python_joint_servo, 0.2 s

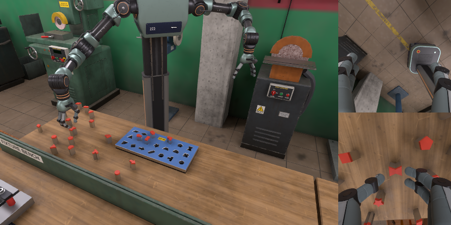R joints 7 51 65 51 -81 28, 411 -609 81, 0 1 -100, 69 -73 0, 35, tips 0 -27 145, 12 26 147, -12 25 146. L joints -24 85 112 -104 70 -66, 367 464 191, 0 0 -100, 0 -100 0, 126, tips 0 75 145, 12 -74 147, -12 -74 147. Torso joints 909. Base. Camera 1457 -427 730, -80 28 -53, 33 95 0
right.servo_j([0.125, 0.888, 1.142, 0.897, -1.422, 0.481])
right.gripper.move(0.035)
right.move_thumb(0.000, -0.027, 0.145)
right.move_index(0.012, 0.026, 0.147)
right.move_middle(-0.012, 0.025, 0.146)
left.servo_j([-0.416, 1.481, 1.960, -1.816, 1.222, -1.157])
left.gripper.move(0.126)
left.move_thumb(0.000, 0.075, 0.145)
left.move_index(0.012, -0.074, 0.147)
left.move_middle(-0.012, -0.074, 0.147)
torso.move(0.909)
base.move(0.000, 0.000, 0.000)

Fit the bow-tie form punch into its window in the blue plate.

right.servo_j([0.123, 0.889, 1.136, 0.896, -1.417, 0.477])
right.move_index(0.012, 0.025, 0.147)
right.move_middle(-0.012, 0.026, 0.146)
left.servo_j([-0.421, 1.488, 1.961, -1.812, 1.215, -1.154])
